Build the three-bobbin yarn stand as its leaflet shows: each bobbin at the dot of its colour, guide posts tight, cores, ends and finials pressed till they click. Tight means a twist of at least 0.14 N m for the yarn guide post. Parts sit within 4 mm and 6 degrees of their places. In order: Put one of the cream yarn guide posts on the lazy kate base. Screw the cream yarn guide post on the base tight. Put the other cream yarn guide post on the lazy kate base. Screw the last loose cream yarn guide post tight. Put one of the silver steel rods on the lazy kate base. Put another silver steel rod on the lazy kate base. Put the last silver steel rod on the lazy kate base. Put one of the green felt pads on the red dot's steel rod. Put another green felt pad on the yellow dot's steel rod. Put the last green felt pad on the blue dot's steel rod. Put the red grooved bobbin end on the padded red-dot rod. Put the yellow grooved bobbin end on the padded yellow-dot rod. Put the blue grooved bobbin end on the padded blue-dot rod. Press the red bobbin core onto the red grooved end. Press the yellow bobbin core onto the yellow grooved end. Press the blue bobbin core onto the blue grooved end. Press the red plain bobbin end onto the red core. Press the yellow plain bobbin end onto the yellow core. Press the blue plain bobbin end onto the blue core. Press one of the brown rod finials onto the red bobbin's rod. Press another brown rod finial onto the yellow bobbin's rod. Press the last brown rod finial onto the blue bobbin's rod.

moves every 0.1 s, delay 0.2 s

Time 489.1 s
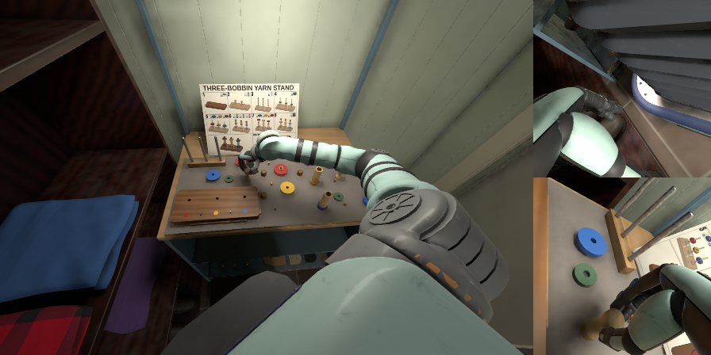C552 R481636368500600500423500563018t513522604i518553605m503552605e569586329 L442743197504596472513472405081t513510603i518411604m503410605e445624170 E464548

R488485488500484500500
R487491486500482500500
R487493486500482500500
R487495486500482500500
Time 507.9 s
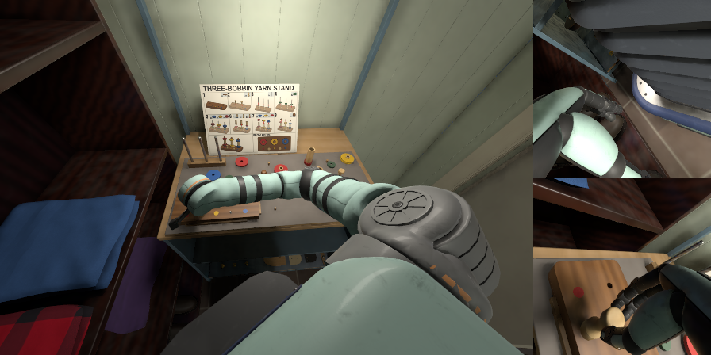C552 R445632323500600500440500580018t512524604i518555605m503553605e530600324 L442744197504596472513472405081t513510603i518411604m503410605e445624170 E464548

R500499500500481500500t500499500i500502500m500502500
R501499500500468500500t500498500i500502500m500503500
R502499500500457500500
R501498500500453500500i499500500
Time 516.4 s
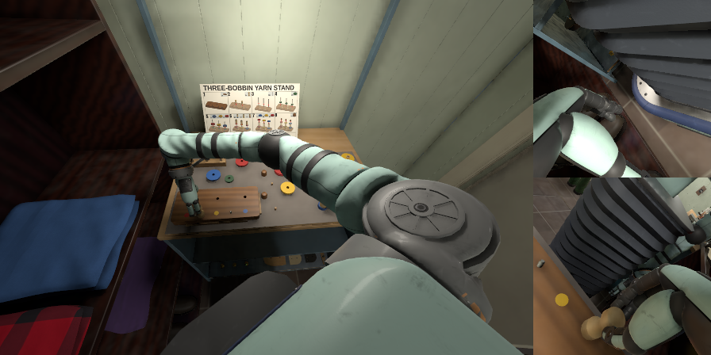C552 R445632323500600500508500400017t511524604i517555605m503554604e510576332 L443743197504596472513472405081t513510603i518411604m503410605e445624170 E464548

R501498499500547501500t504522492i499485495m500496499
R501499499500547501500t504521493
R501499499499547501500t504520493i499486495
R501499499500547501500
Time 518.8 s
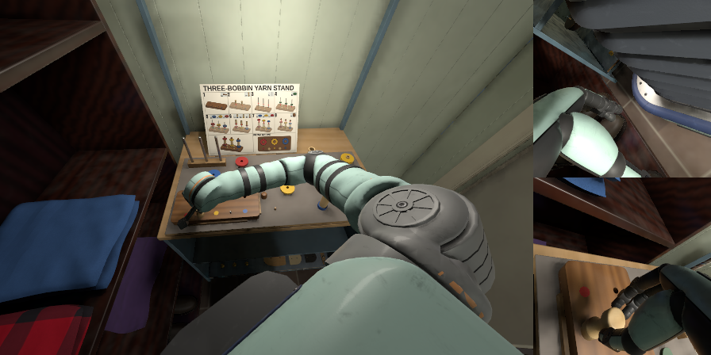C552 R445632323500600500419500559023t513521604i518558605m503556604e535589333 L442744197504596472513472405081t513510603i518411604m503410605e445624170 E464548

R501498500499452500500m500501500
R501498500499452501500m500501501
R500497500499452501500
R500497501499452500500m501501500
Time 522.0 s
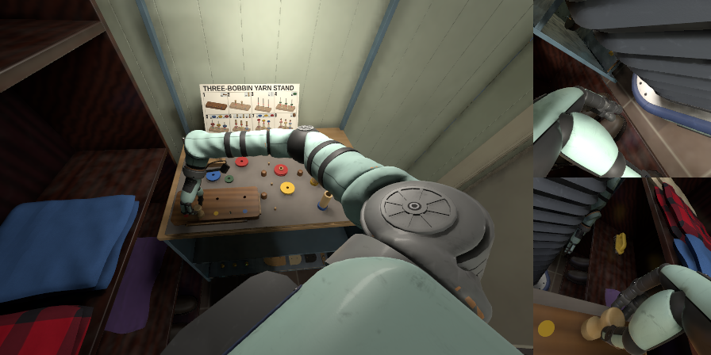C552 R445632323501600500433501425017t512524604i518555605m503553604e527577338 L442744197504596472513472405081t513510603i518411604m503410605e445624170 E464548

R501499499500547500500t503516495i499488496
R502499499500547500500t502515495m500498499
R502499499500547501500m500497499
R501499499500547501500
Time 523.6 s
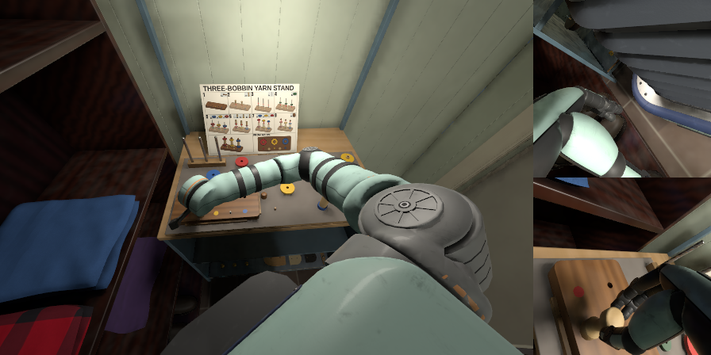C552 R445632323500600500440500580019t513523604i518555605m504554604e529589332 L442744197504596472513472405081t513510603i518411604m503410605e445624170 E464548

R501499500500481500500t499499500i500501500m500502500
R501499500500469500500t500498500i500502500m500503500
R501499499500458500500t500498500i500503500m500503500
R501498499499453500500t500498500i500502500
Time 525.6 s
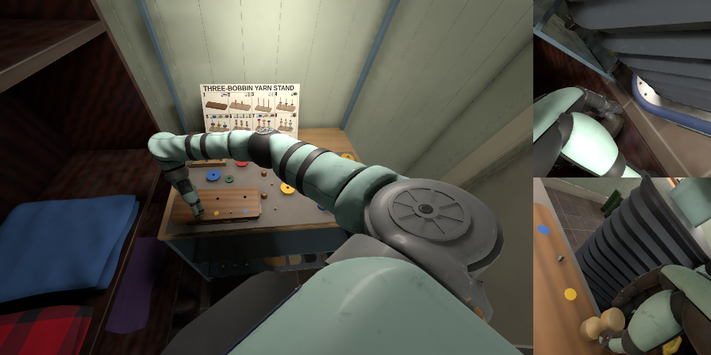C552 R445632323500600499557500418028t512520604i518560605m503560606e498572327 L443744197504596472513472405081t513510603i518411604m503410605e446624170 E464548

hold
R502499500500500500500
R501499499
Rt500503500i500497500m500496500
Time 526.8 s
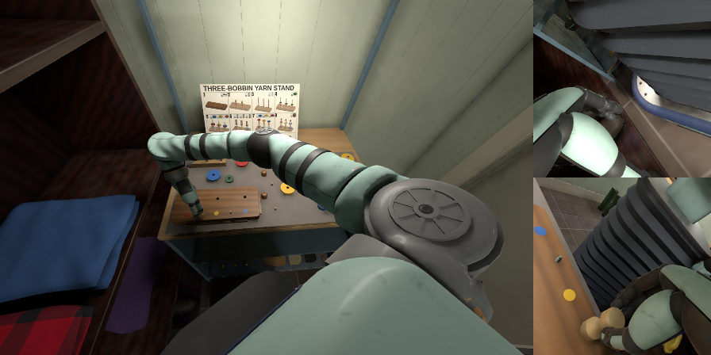C552 R445632323501600500540499408017t512524604i518555605m503553605e501572329 L443744197504596472513472405081t513510603i518411604m503410605e445624170 E464548

R502498499500546500500t504524491i499484495
R501498499500547500500t504523492m501493498
R501498499500547501500t504522492i499485495
R501498500500548501500t504520493i499487496m500494498
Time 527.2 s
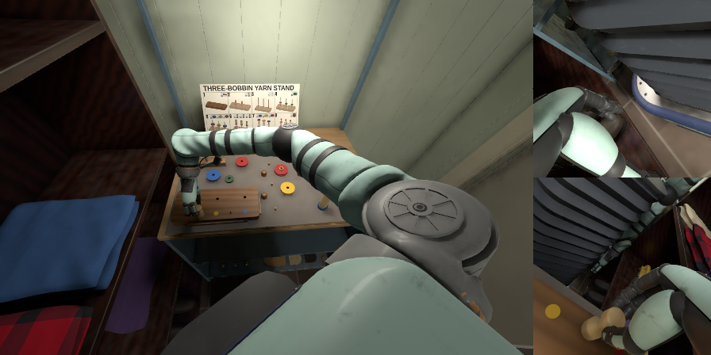C552 R445632323501600501473501404017t511524604i518555605m503553605e518574336 L443744197504596472513472405081t513510603i518411604m503410605e445624170 E464548

R501499500499548501500t504517494i499489496m500495498
R502499500499547501500t503515495i499490497
R502499500500547501500t502514496m501496499
R501499499500546500500i500489497
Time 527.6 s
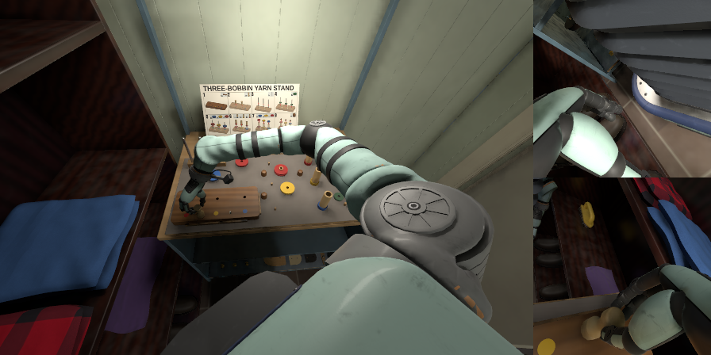C552 R445632323501600500416501446018t513524604i517555605m503554605e534573340 L442744197504596472513472405081t513510603i518411604m503410605e445624170 E464548

R501499498500546500500t502516495i500488496m501495498
R501499499500547501500
R501498499501548501500m500494498
R501498499501548500500t503517494i499488496
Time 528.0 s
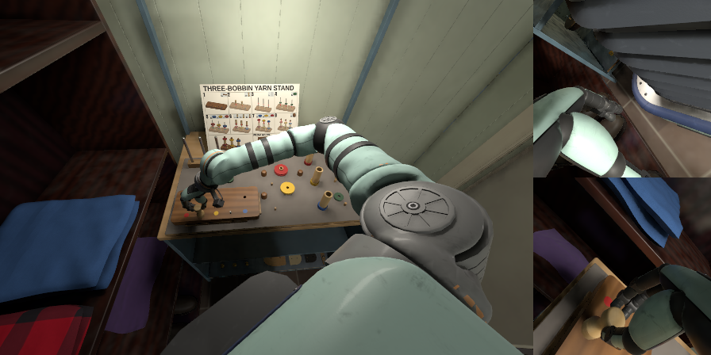C552 R445632323501600499401501515018t512524604i518555605m504554605e538575339 L442744197504596472513472405081t513510603i518411604m503410605e445624170 E464548

R501499499501548500500t503518494i499487496
R500498499501544500500i499486496
R500498500502527500500
R500498500502509500500i498487496
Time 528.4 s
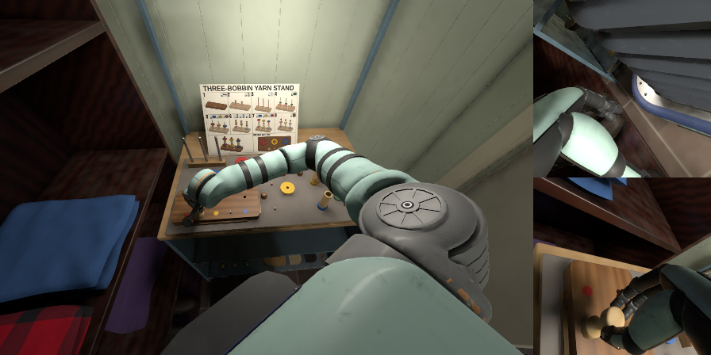C552 R445632323500600499435501576017t512524604i519555605m503553605e530585334 L442744197504596472513472405081t513510603i518411604m503410605e445624170 E464548

hold
Rt503517495i498489496
Rt502512497i499492498m500497499
R501499500500499500500t500504499i500497499m500499499
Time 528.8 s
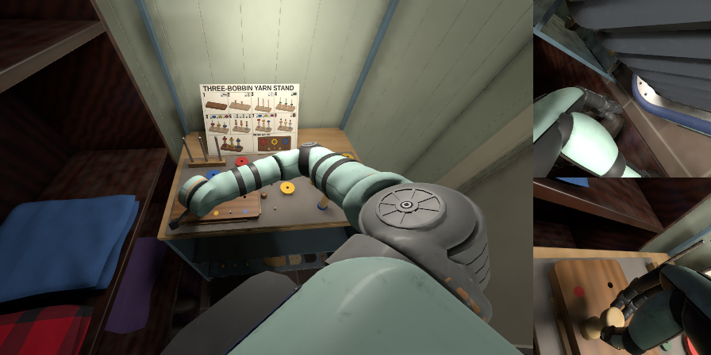C552 R445632323500600500441500581018t513524604i518555605m503553605e528586333 L442744197504596472513472405081t513510603i518411604m503410605e445624170 E464548

R501499499500497500500t499500500i501500500m500501500
R501499499500490500500t500499500i501501500m500502500
R501499500500481500500t500499500i500502500m500502500
R501499500500469500500t500498500i500502500m500503500
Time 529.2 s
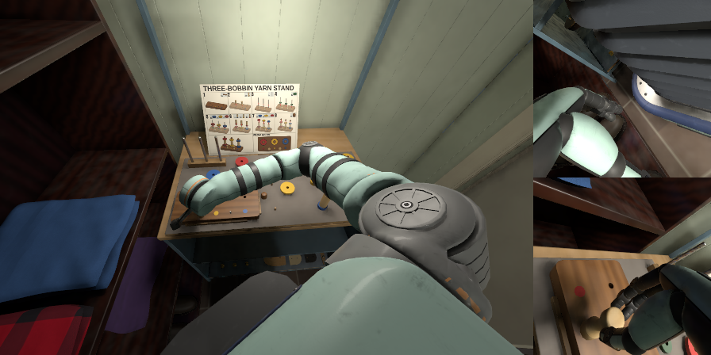C552 R445632323500600500435500576021t512522604i518556605m503555605e530586334 L442744197504596472513472405081t513510603i518411604m503410605e445624170 E464548

R501498499499458500500t500497500i500503500
R501498499499453500500i500502500
R501499500499451500500t500499500i500501500m500502500
R501498500499451500500
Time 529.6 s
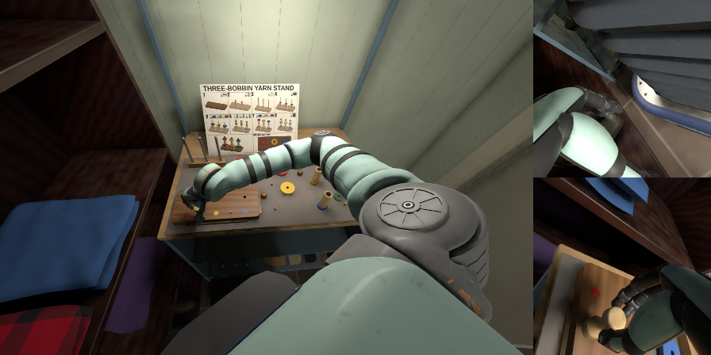C552 R445633323501600500404501527026t512520604i518559605m503557605e537577339 L442744197504596472513472405081t513510603i518411604m503410605e445624170 E464548

R500497501499453501500
R499497501499453501500
R499497500499452501500
R500497499499452500500
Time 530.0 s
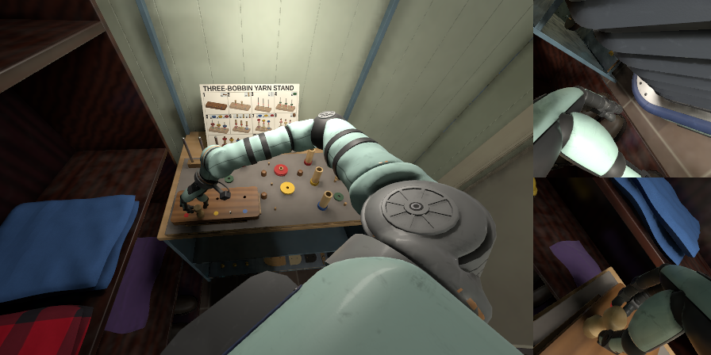C552 R445633323501600501411501455027t512520604i518560605m503559605e534569341 L442744197504596472513472405081t513510603i518411604m503410605e445624170 E464548

R500498498499452500500
R500498498499451500500
R500498498500452500500
R500498498500452499500
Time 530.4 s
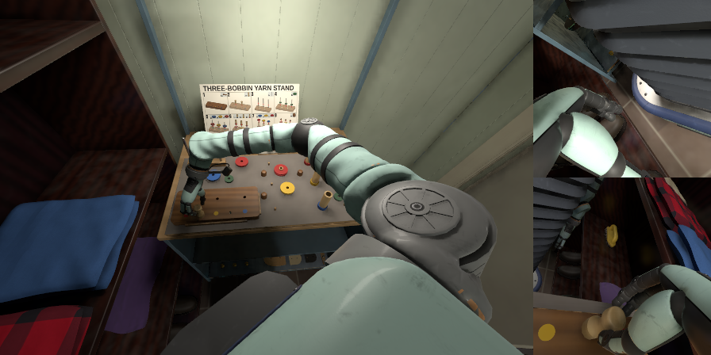C552 R445633323499600500464500407027t512520604i518560605m503559605e521573337 L442744197504596472513472405081t513510603i518411604m503410605e445624170 E464548

R500498499500452499500
R501498499501451499500
R501498499501455499500
R500498499501472499500
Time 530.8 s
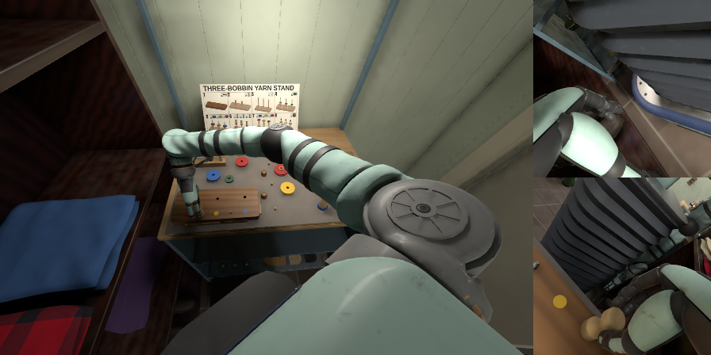C552 R445632323500600499536500407027t512520604i518560605m503559605e502572330 L443744197504596472513472405081t513510603i518411604m503410605e445624170 E464548

hold
R502499499500498500500
hold
hold
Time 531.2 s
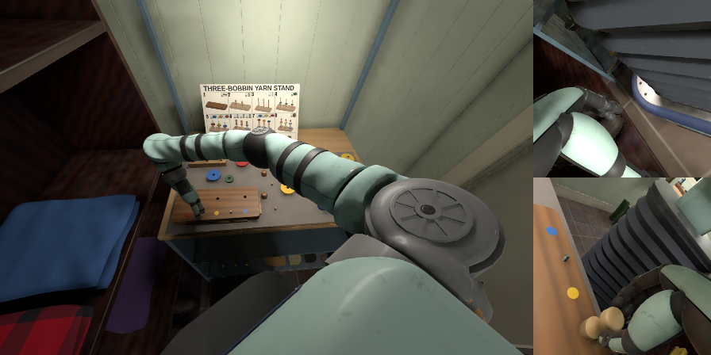C552 R445632323500600499558499419027t512520604i518560605m503559605e497571327 L443744197504596472513472405081t513510603i518411604m503410605e445624170 E464548

R501498499501501500500t500503500i499497500m500497500
R500498499501502500500t500505500i499495500m500495500
R501499500500503500500t500505500i500495500
R501499500500505500500t500503499i500498499m500500499
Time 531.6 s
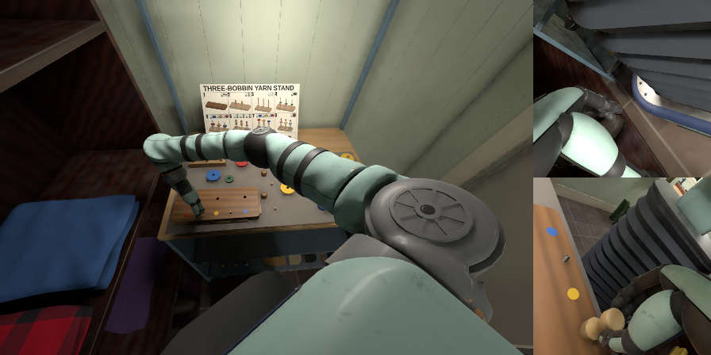C552 R445632323500600500556500417022t513522605i518557606m503556605e497571327 L443744197504596472513472405081t513510603i518411604m503410605e445624170 E464548

R501499499500512500500t502514495i500491497m501497498e507498506
R501499499500522500500t503525490i499485494m501494497
R502498500500535500500t504529488i499482493m500492497
R502498499500546501500t504529487i499481492
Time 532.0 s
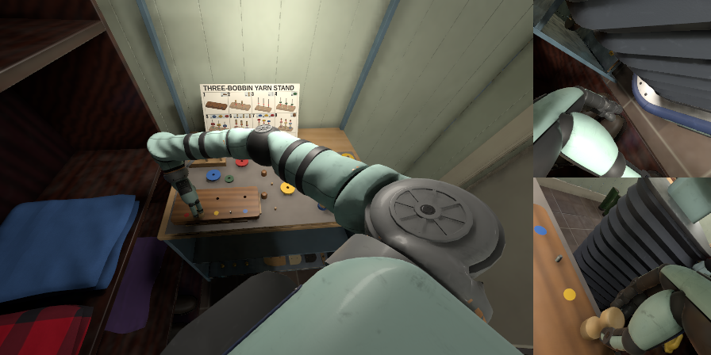C552 R445632323501600500533500405018t512524604i518555605m504554604e501570329 L443743197504596472513472405081t513510603i518411604m503410605e445624170 E464548

R502498499500550501500t505530487i499480492m500491497
R502498499499551501500t505529488i499481493e546502516
R501498499499552501500t506527489i498482494m501492498
R501498500500552501500t507524490i498484494m501493497
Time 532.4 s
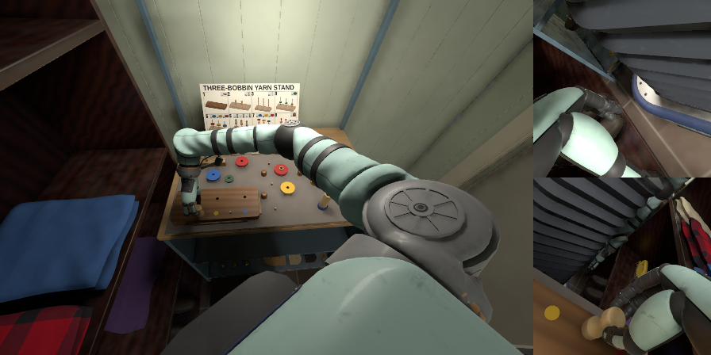C552 R445633323501600500458501409016t510525604i520554605m503554604e519573337 L442744197504596472513472405081t513510603i518411604m503410605e445624170 E464548

R501499500500552500500t506521492i497486495m501494497
R501499500500551500500t506518494i498488496m500495498
R501499499500549501500t507516495i498489497e518492504
R501499498500546501500t510515496i499490497e515512498
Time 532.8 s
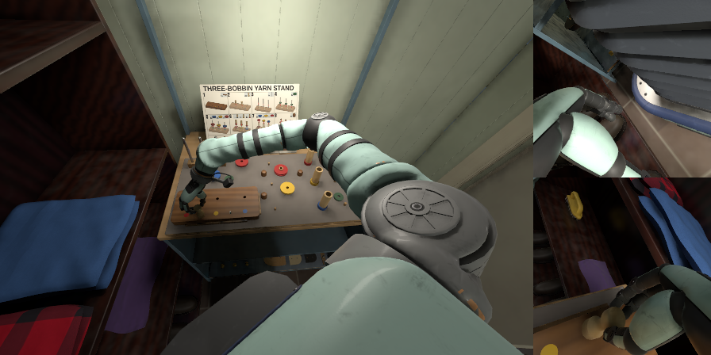C552 R445633323502600501409502458017t508525603i518554605m504555604e533568342 L442744197504596472513472405081t513510603i518411604m503410605e445624171 E464548

R501498500500532501500t513514496
Ri498492497
R500499501501503501500t507514495
Rt501515495i499491497m501491497
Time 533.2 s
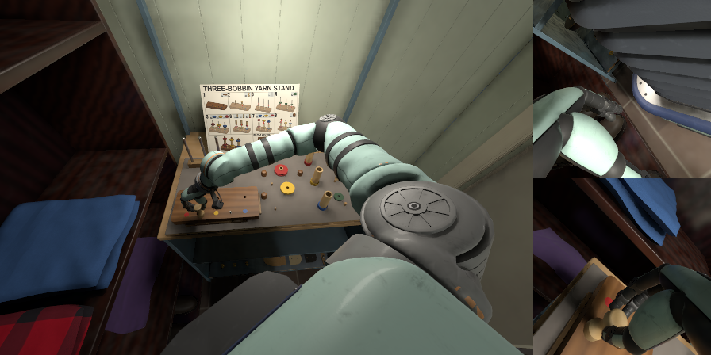C552 R445633323500600499400500502016t516526604i518553605m503556605e538571341 L442744197504596472513472405081t513510603i518411604m503410605e445624171 E464548

R501498503t498516494i499490496m501491496
R501499500500500500500t498517494i499489496m501490496
hold
Rt498517494i500490497
Rt497517494
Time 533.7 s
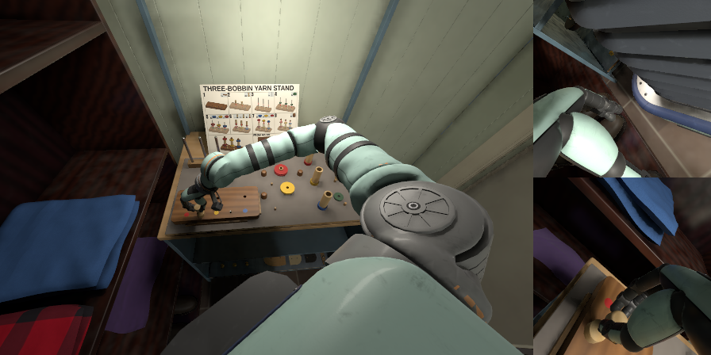C552 R445633322499600499400499503013t517528603i517551604m503555605e538572341 L442744197504596472513472405081t513510603i518411604m503410605e445624171 E464548

R501498499500500500500
hold
hold
Rt496517493
hold
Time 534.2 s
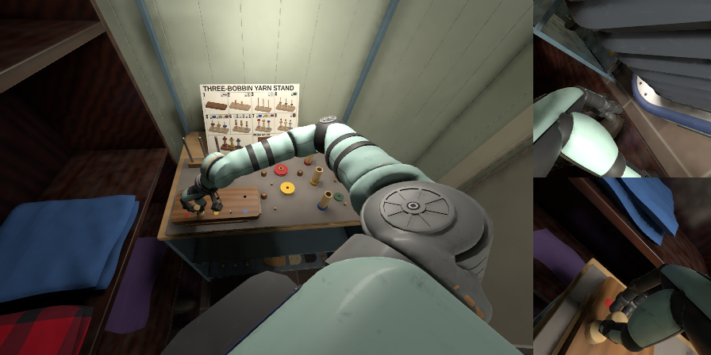C552 R445633322500600499400500503013t517528604i518551604m503555605e538572340 L442744197504596472513472405081t513510603i518411604m503410605e445624170 E464548

R501499501500499500500t498510497i499495498m500494498
R501498503501497500500t500501500i500499500m500499500
R501498504t500499500i500501500m500501500
R500499503501499500500t499499500i500501500m500502500
Rt499498500i500502500m500502500
Rt498498500i500502500m500503500
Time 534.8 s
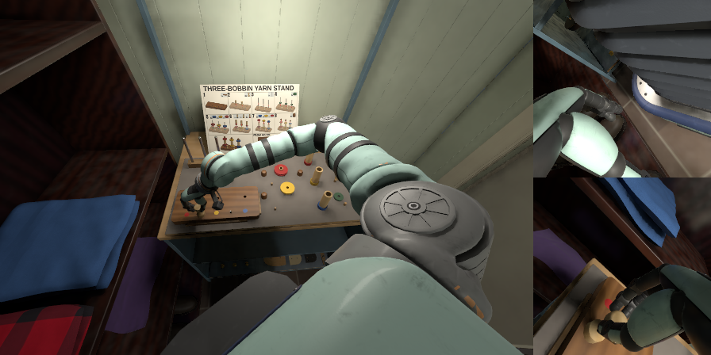C552 R445633323500600500400500500016t519526604i518553605m503557605e538571341 L442744198504596472513472405081t513510603i518411604m503410605e445624171 E464548

Rt498497500i500502500m500501500
Rt494499500i499501500m501495500
R500498500500501500500t495499500i499501500m501495500
R500498500500502500500t496499500m500495500
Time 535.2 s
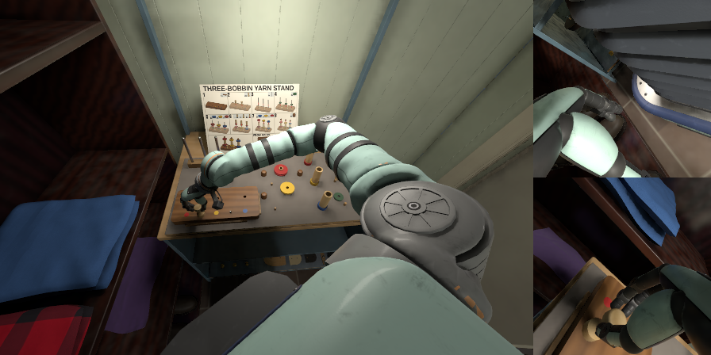C552 R445633323500600500400500500022t517523604i518556605m503559605e537571341 L442744197504596472513472405081t513510603i518411604m503410605e445624170 E464548

R500498500500502500500i500501500m500499500
R501498499500502500500t500510498i500495499m500497499
R501498499500502500500t501518495i500490497m500495497
R501499500500502500500t501513497i500492498m500496498
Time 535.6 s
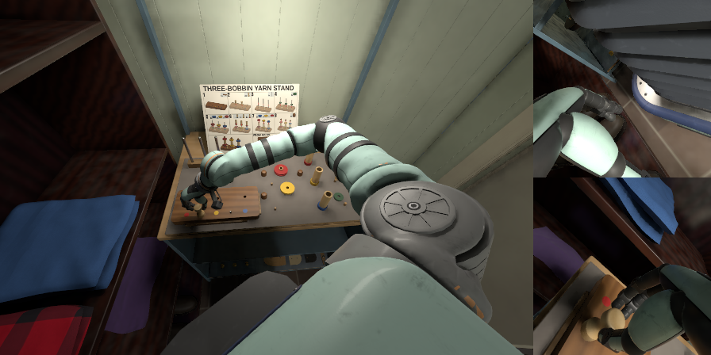C552 R445633323500600500400500503021t513522604i518556605m503554605e538572340 L442744197504596472513472405081t513510603i518411604m503410605e445624170 E464548

R500499499500503500500t501515496i499491498m500495498
R500498499500504500500t501517495i499490497m500494498
R500498499500507500500t502519494i499489497
R500499500500513500500t503520493i499488496m501492497
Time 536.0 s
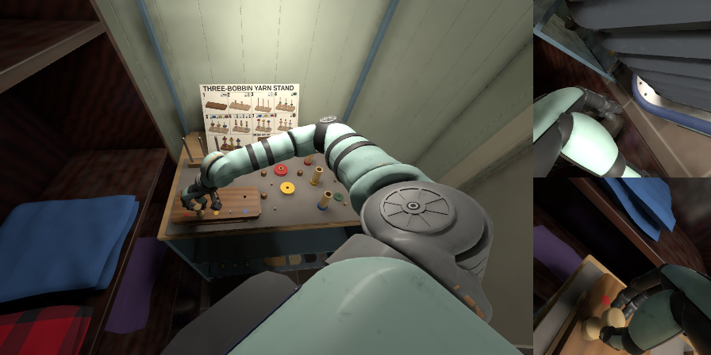C552 R445633323500600500400500507018t512524604i518555605m503554605e537572340 L442744197504596472513472405081t513510603i518411604m503410605e445624170 E464548

R500499500500519500500
R500498500501523500500t505523492i499487496
R501499500501525500500t506526490i499485495m500490496
R501499500500525500500t508528489i499484494m500489496
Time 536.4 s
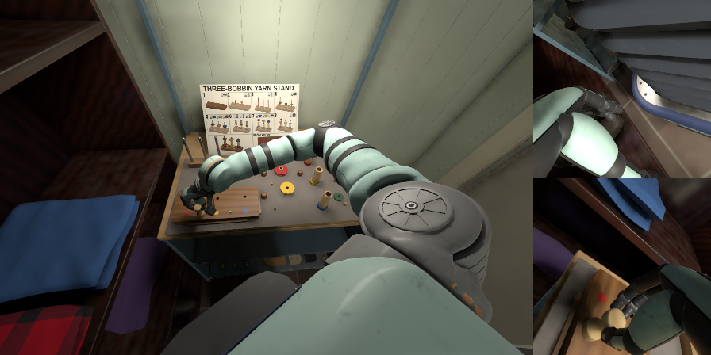C552 R445633323500600499404500529018t510524604i518554605m504554605e536577339 L442744197504596472513472405081t513510603i518411604m503410605e445624171 E464548

R501499500500524500500
R501499500501524500500t512528489
R501499501501525500500t514528488m500488495
R502499501500521500500
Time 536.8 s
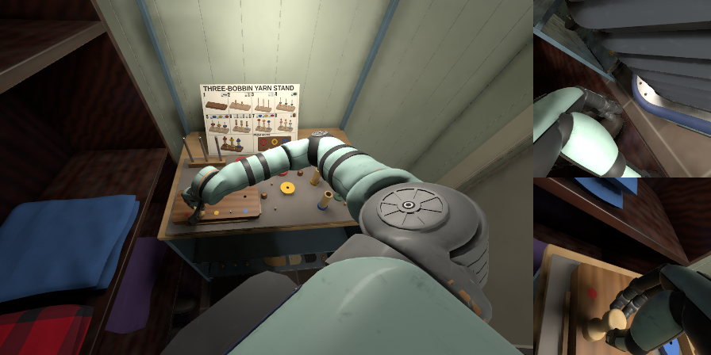C552 R445633323500600500421500562016t505525603i518553605m503554605e532583336 L443744197504596472513472405081t513510603i518411604m503410605e445624171 E464548

R502498500
Rt516528488i498484493m501491496
hold
Rt517527488i498483493
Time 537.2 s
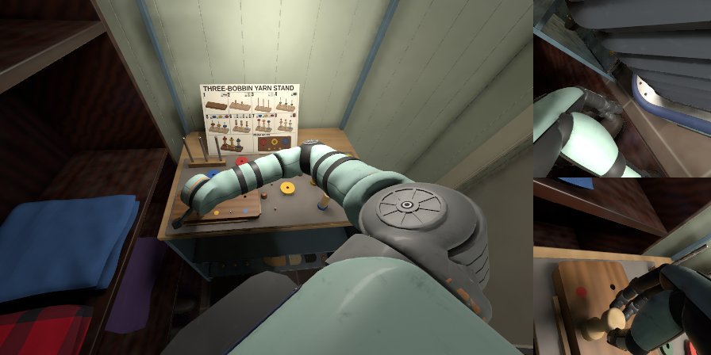C552 R445633323500600500437500578015t506526603i519554605m503553605e529585334 L442744197504596472513472405081t513510603i518411604m503410605e445624170 E464548

R500498499500501500500
Rt513523492i499486495m501493497
R500498499500502500500t506509498i499495498m500497499
R501499499500503500500t500499500i500501500m500501500
Rt500499500m500501500
R500498499500502500500t500498500i500501500m500502500
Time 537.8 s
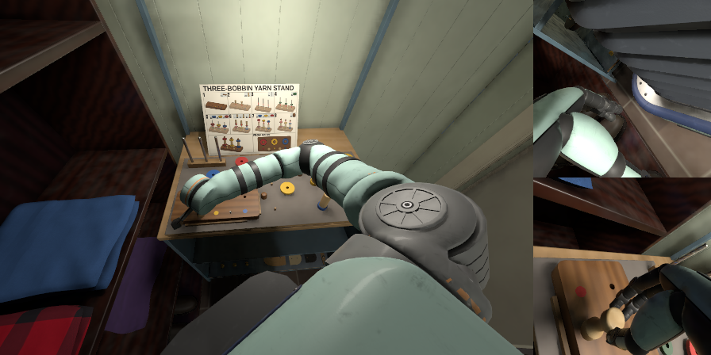C552 R445633323500600500438500579016t506525604i519554605m503553605e528585334 L442744197504596472513472405081t513510603i518411604m503410605e445624170 E464548

Rt501498500i500502500m500502500
R501498499500502500500t502494500i500505500m500505500
R502496500t505488500i499511500m500510500e499496502
R503493501500500500500t505489500i499511500m500511500
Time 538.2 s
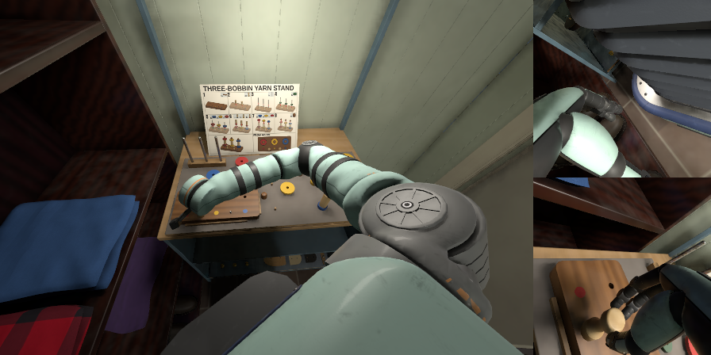C552 R445633323500600500440500580021t505522604i519557605m503556605e528586334 L442744197504596472513472405081t513510603i518411604m503410605e445624170 E464548

R505485502500498500500t505493501i499507500
R509478505i500502500
R522483514500501500500
R535493524500505500500t501500500m501501500
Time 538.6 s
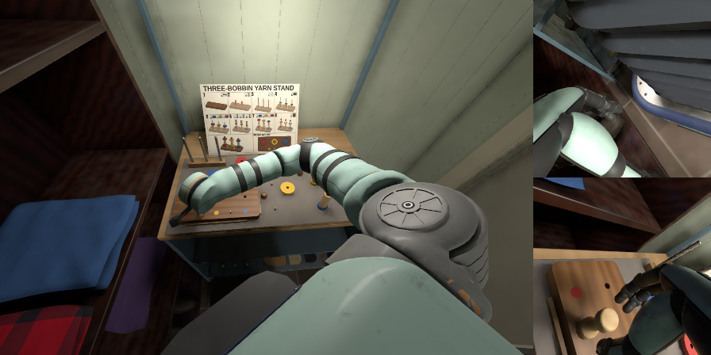C552 R447627325499600500440500580044t511511604i518568605m503567605e530582336 L442744197504596472513472405081t513510603i518411604m503410605e445624170 E464548

R542498528500507500500
R544500529500508499500
R543501528500508499500e542485501
R543500526500508499500
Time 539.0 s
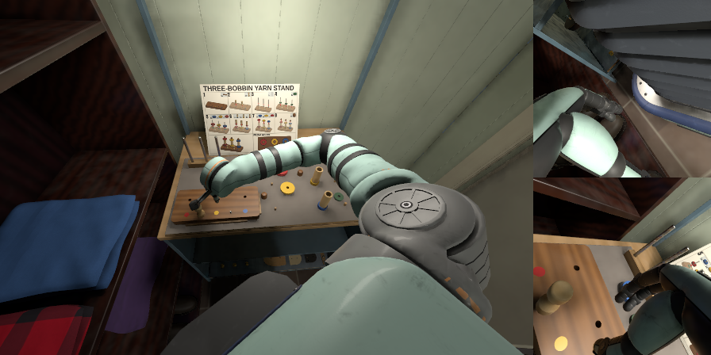C552 R462625335499600500446500584044t512511604i518567605m504568605e548577338 L442744197504596472513472405081t513510603i518411604m503410605e445624170 E464548

R544499525501508499500
R544499524501508500500
R545499522500508500500
R546498521500508500500
